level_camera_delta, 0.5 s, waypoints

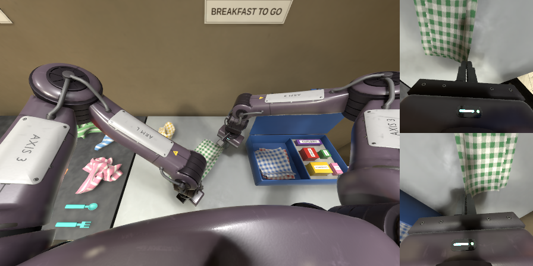R 133 604 353, -6 100 4, -78 -8 62, 2. L -48 604 121, -6 100 5, 78 8 -62, 2. Base. Head -8 54. Camera 670, 0 81 59, 100 0 0

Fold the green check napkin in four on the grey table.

R523529483497500496498 L523530482496500495502 B500500500
